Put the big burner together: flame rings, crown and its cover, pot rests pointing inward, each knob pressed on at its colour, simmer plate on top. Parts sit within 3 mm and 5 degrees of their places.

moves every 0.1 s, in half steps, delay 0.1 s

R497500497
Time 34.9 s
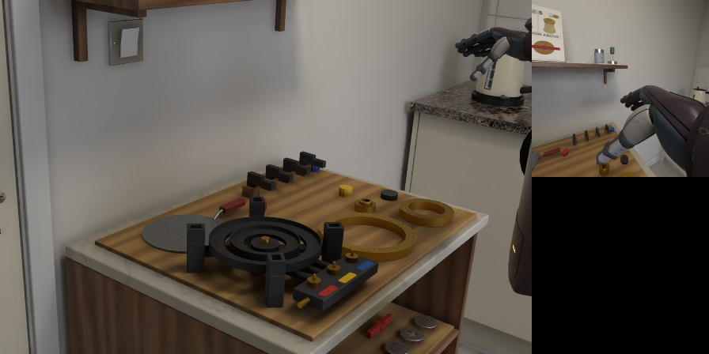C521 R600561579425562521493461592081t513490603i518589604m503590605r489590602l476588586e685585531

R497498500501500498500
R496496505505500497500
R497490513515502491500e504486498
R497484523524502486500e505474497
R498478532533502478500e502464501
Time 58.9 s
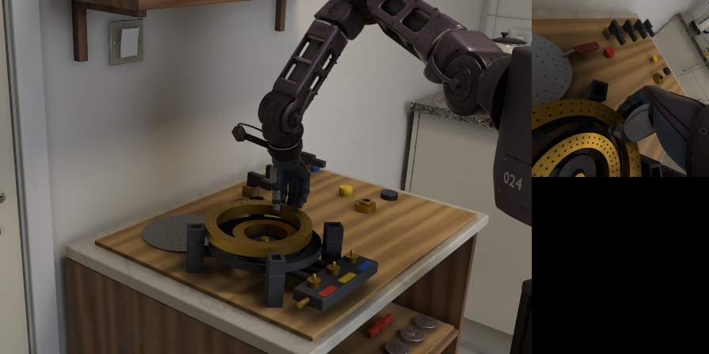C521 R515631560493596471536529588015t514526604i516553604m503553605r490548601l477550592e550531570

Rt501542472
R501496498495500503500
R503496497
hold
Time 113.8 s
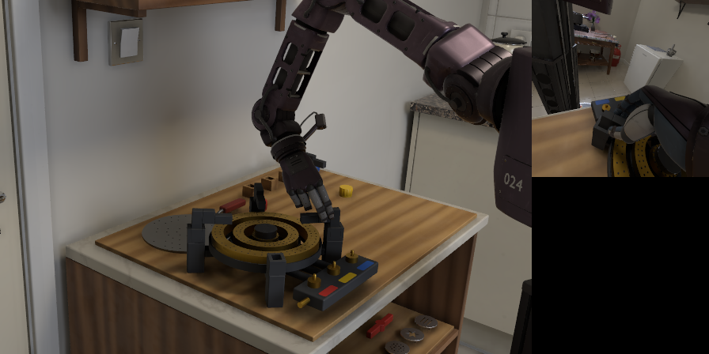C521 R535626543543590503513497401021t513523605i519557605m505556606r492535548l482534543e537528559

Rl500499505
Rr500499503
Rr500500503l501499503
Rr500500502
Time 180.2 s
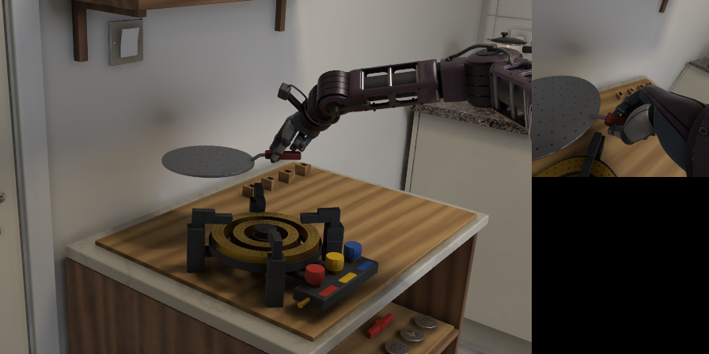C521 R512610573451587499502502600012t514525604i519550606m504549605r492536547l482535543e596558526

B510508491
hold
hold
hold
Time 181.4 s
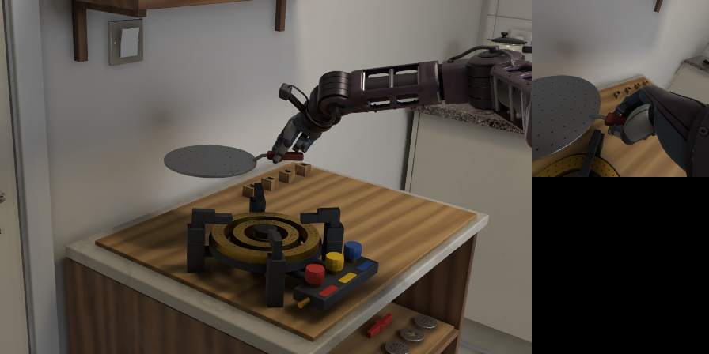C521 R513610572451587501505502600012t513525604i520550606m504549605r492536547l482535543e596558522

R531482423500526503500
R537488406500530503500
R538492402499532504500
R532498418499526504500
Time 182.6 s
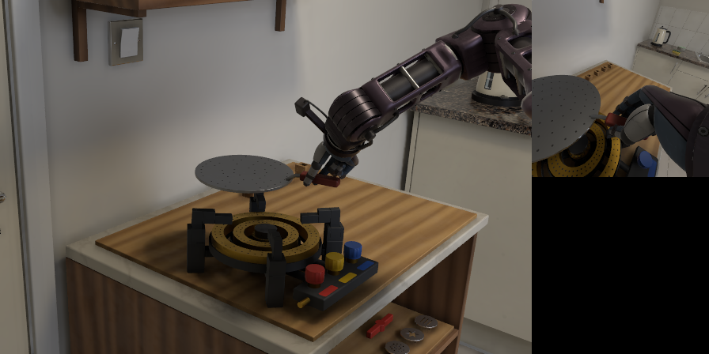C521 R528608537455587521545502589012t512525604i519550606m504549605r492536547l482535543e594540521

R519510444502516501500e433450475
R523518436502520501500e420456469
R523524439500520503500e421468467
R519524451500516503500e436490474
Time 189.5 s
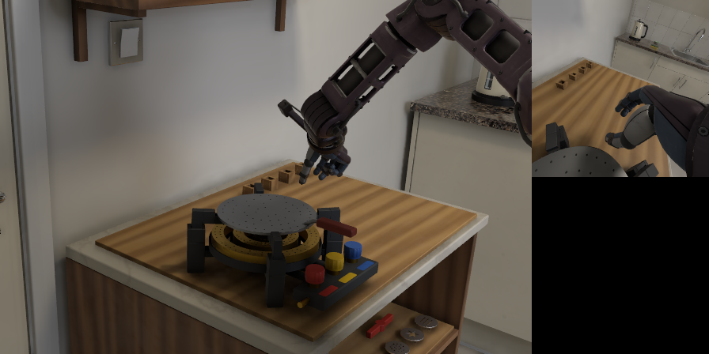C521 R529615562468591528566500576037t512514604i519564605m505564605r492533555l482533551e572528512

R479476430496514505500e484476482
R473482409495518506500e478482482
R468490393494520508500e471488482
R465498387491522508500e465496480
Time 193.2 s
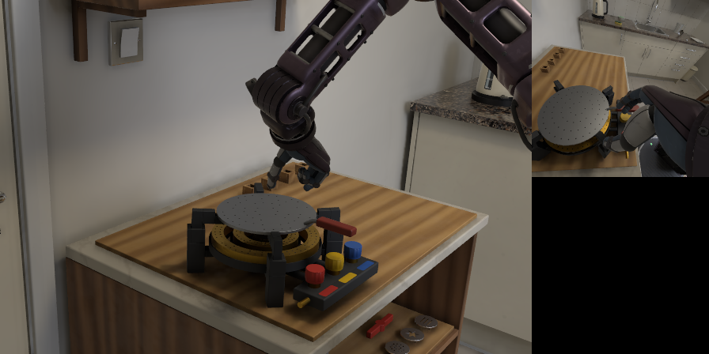C521 R517598509470590532587511549052t512507604i520572605m505572605r492533555l482533551e556513494

R546444462508502486500
R534460473506502489500
R518480487
R507494495501500496500
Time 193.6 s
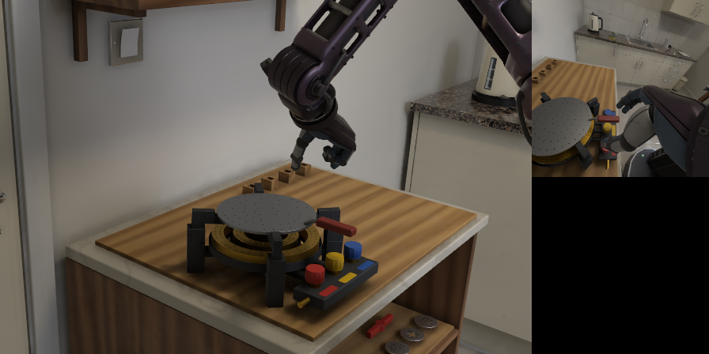C521 R526588503478590537587501548053t512507604i520572605m505572605r492533555l482533551e560503486

hold
R500500497
hold
hold
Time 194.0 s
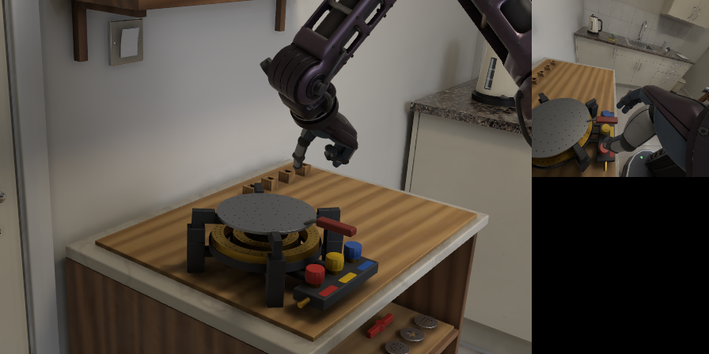C521 R526588503479591537587500549053t512507604i520572605m505572605r492533555l482533551e560503486

hold
hold
hold
hold
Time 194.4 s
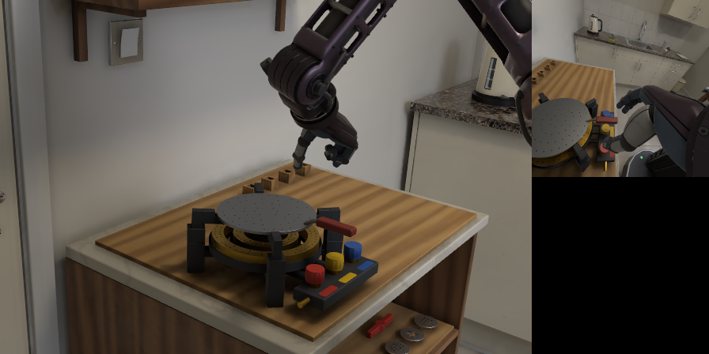C521 R526588503479591537587500549053t512507604i520572605m505572605r492533555l482533551e560503486

hold
hold
hold
hold
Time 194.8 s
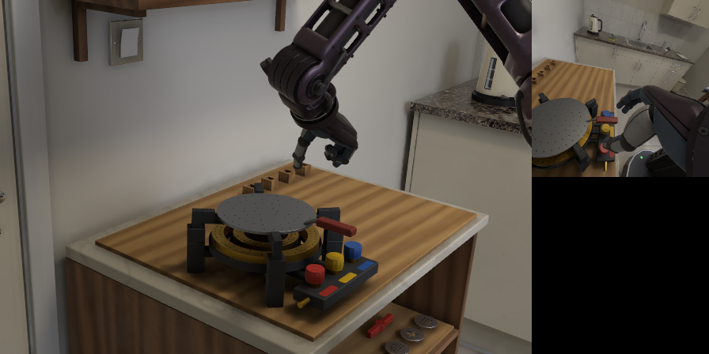C521 R526588503479591537587500549053t512507604i520572605m505572605r492533555l482533551e560503486

done
